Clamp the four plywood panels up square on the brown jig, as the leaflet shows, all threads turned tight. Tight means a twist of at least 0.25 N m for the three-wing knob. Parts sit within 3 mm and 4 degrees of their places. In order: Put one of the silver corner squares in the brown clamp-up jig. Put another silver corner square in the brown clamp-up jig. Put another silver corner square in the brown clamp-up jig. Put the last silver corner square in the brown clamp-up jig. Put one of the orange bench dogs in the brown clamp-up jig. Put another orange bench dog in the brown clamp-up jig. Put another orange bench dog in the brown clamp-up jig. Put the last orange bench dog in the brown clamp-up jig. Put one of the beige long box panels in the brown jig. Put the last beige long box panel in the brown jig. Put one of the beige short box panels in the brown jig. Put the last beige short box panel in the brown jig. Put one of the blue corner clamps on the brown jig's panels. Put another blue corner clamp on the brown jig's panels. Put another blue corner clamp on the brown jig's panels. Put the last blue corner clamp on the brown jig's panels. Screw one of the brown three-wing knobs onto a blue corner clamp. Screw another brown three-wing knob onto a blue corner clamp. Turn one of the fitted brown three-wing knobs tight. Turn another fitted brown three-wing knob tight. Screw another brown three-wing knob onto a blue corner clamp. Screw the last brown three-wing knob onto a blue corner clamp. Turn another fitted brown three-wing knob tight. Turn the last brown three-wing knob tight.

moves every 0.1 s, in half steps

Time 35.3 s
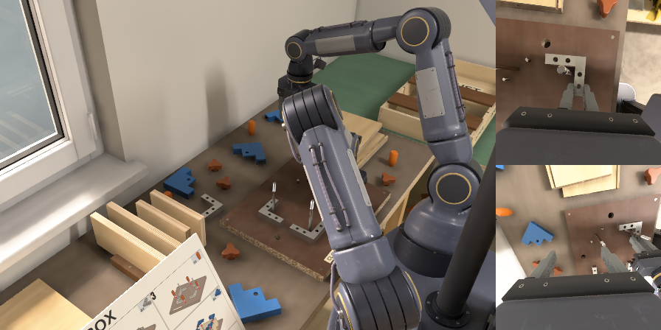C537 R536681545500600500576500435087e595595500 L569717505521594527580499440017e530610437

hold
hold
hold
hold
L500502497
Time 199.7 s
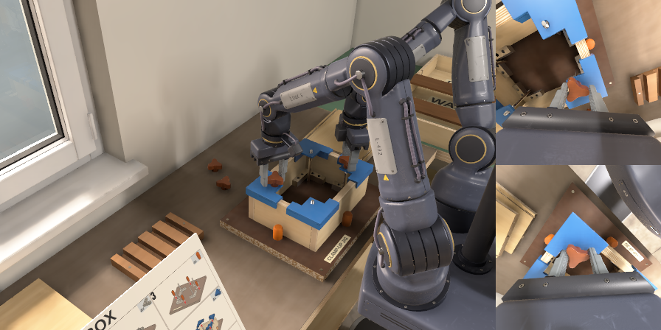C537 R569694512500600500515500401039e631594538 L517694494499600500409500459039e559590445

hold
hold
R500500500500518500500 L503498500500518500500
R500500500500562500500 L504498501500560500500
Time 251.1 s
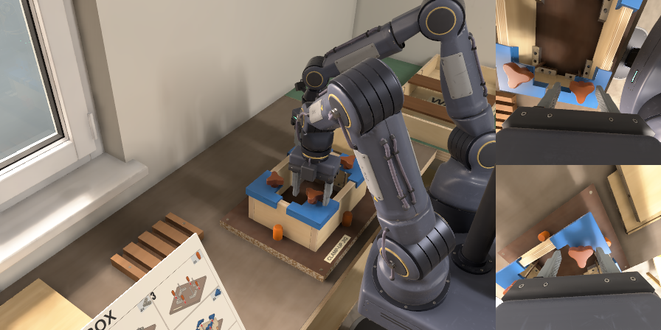C537 R545693530500600501584500554068e607589511 L540693477500600500593500463068e546587415

R505498496500388500500 L502498494500388500500
R507498498500386500500 L502500494500386500500
R507500498500386500500 L504500495500386500500
R506500499500388500500 L504498495500388500500
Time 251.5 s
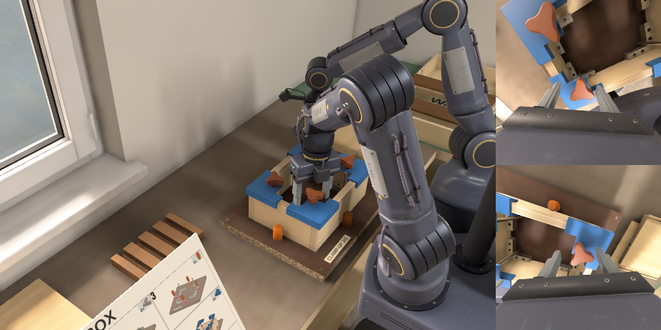C537 R546693530500600501513500599068e610590518 L540694476500600500588499547068e550586416

R506498499500388500500e510506524 L504498495500388500500
R507498500498386499500 L505498496500384500500
R506498502500386500500 L507498498500386500500
R505500504500388500500 L508500499500388500500
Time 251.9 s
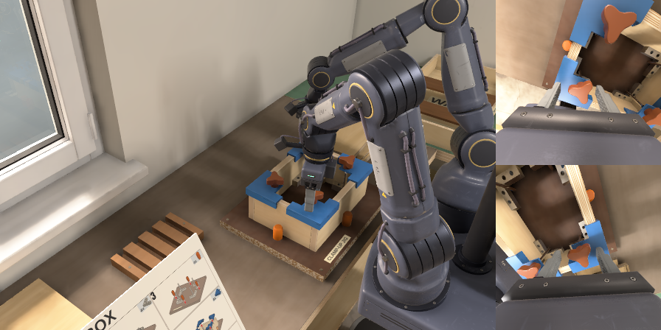C537 R547693530500600500433500574068e613591524 L541693476500600500521499598068e554585417

R505500504500388500500 L506500499500386500500
R502498504500386500500 L506500499500386500500
R502498504500386500500 L506498502500386500500
R500500503500388500500 L506498502500388500500
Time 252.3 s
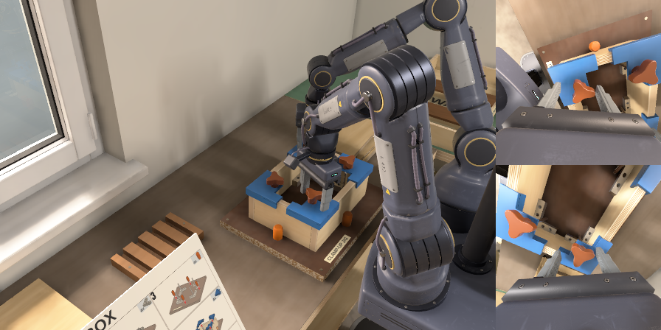C537 R547693531500600500400500496068e615594531 L542693476500600500439500579068e558583419

R500500503500388500500 L503498502500388500500
R499498502500390500500 L503500502500388500500
R499498502500408500500 L503500502500406500500
R499500502500434500460 L502498501500434500460
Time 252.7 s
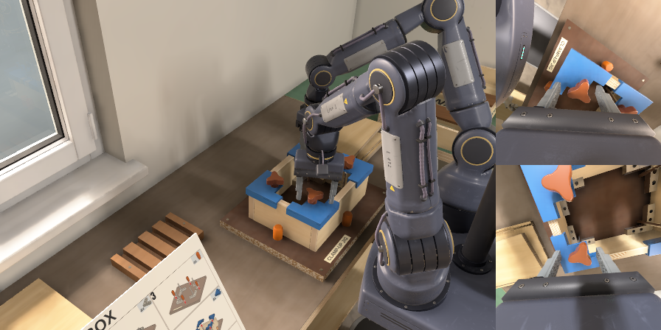C537 R547693532500600500428500431068e616597536 L543694477500600500402500518068e562583422

R500498500499464502460 L500498500500466500460
R501498498499486502460 L501500498500488500460
R501498498500498500500 L503500500500498500460
R501498498500502500460 L501498498500500500473
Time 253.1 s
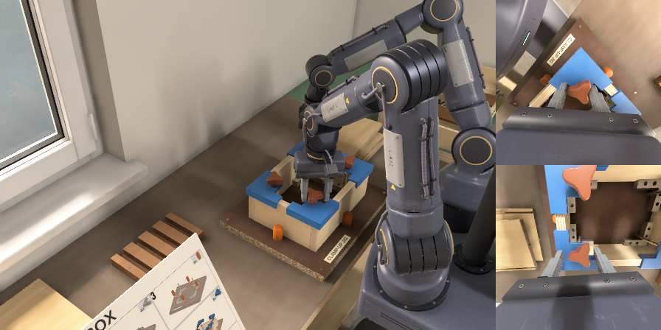C537 R547693532500600499446500416051e616597538 L543694477500600500400500495040e563583422

R501500498500502500473
L501498498
hold
R503500500500502500500 L501498498500504503500
R503500500500538500500 L500498497502538501500
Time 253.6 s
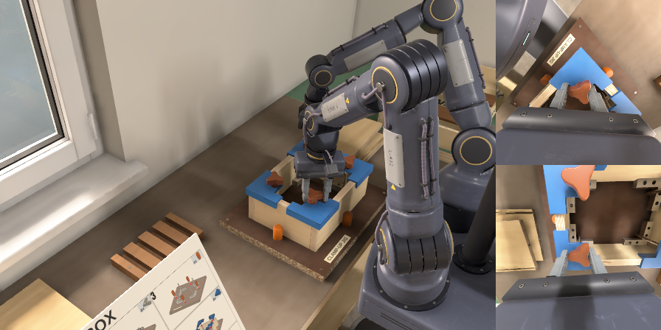C537 R547693532500600499445499416039e616597537 L543694477500600500400500496039e563582422

R504500498500582500500 L501498496500582500500
R505500496500606500500e492484470 L499498494500606500500
R504500495501608498500 L499498494500608500500
R504500495501608498500 L498498496500608500500
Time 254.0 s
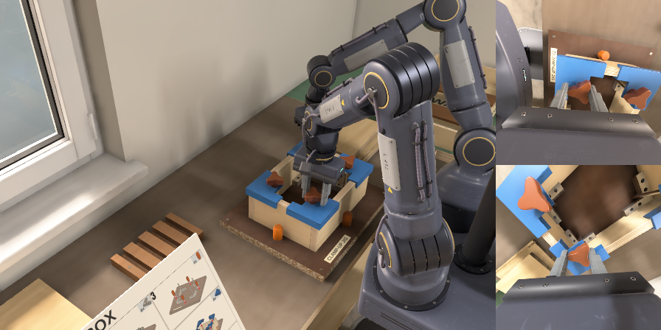C537 R547693531500600499404500473039e615594532 L542694476500600500422500563039e559583420

R502500494500608500500 L498498496500608500500
R501500496501610498500 L498498496502610501500
R501500496501610498500 L497498498500612500500
R498500496500610500500 L497498498500610500500
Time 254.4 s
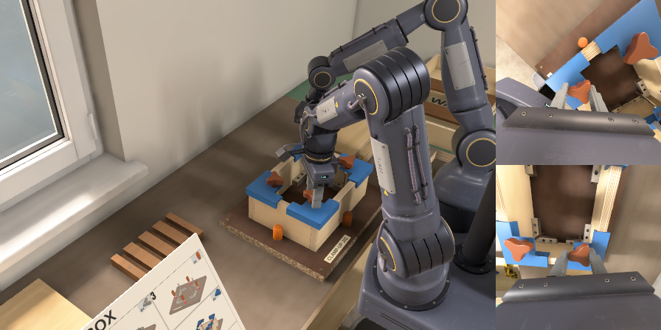C537 R547693530500600500415500553039e613592526 L541694476500600500494500600039e555584418

R498500496500612500500 L498498499500612500500
R497500498501612498500 L498498499500612500500
R497500498500610500500 L498498499500610500500
R498500499500610500500 L500498500500612500500
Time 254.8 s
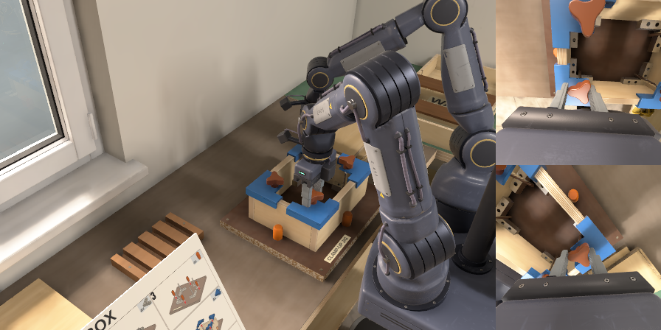C537 R546693530500600500483500599039e611591520 L540694476500600500570500571039e551585416

R497500500500610500500 L500498500500610500500
R497498500500610500500 L500498500500610500500
R499498502500608500500e480498463 L502498501500608500500
R499498502500608500500 L502498501500608500500
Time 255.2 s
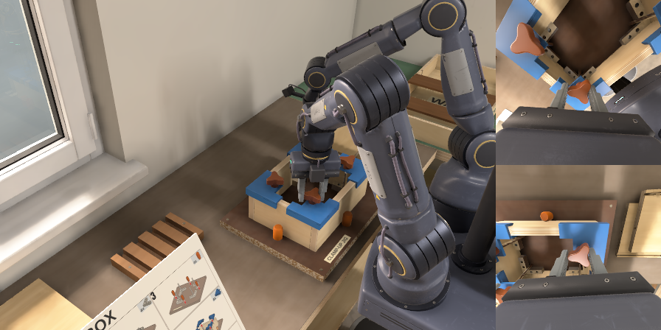C537 R545693530500600500561500579039e608590513 L540694477500600500600500496039e548587416

R498498503501610498500 L502498501500612500500
R500498503500610500500 L503498500500610500500
R500498503500610500500 L503498500500610500500
R502498504501610498500 L504498498500610500500
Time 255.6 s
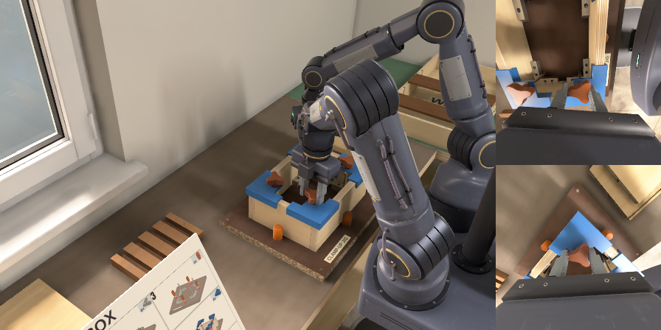C537 R545693531500600500600500507039e604590506 L541694478500600500563500422039e544588415

R502498504501608498500 L504498498500610500500
R503498502500608500500 L504498498500610500500
R505498504501610498500 L504498498500612500500
R506498502501610498500 L504498495500610500500
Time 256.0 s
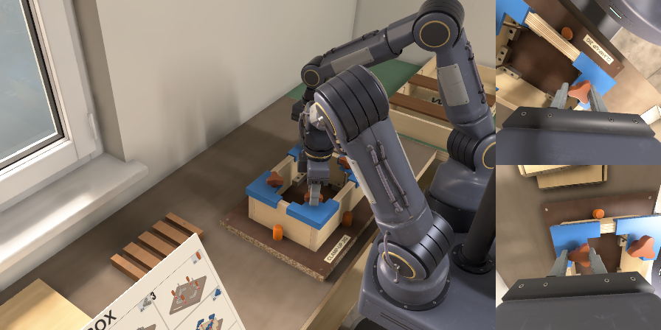C537 R545693532500600500572500431039e601591498 L542694478500600500484500401039e540590414

R504498501500610500500 L504498495500610500500
R506498499500610500500 L504498495499610502500
R506498499500610500500 L502498494500612500500
R506498499500608500500 L502498494500610500500
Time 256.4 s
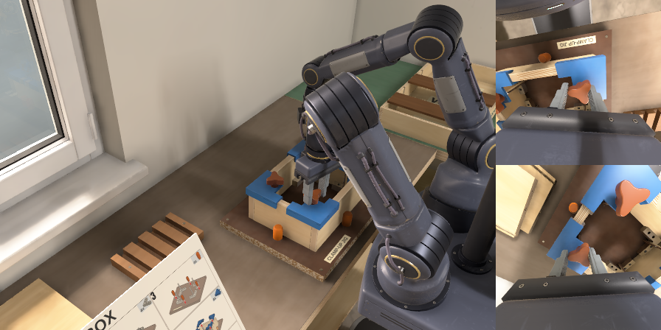C537 R546693532500600500497500400039e597593489 L543694478500600500416500446039e536593412

R505498496500606500500e469526448 L502498494499606502500
R504498498500570500500 L501498496500570500500
R501498498500530500500 L500498497500530500500
R501498498
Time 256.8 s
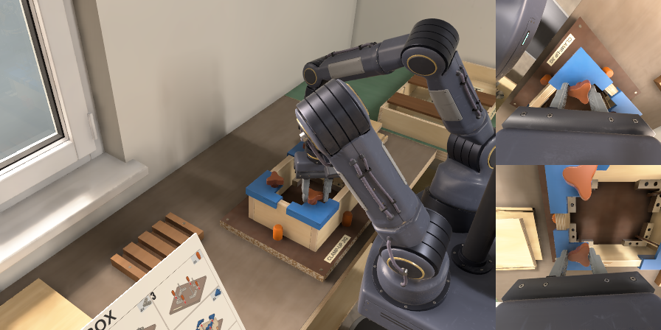C537 R547694532500600500446500416039e593596481 L543694477500600500400500496039e534594411

hold
R501498498500498500529 L501498498500498500529
hold
hold
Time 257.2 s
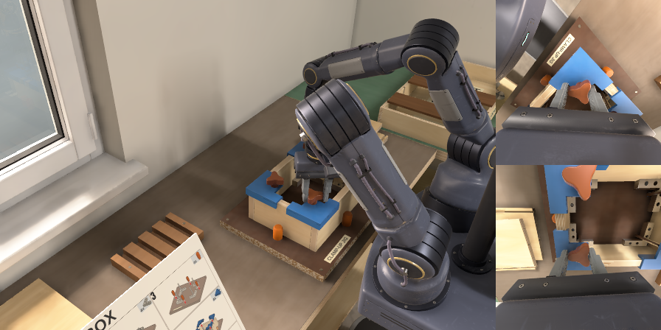C537 R547694532500600500447500415039e593596481 L543694477500600500400500496039e534594411

hold
hold
hold
R502500501500498500500 L502500501499496502500
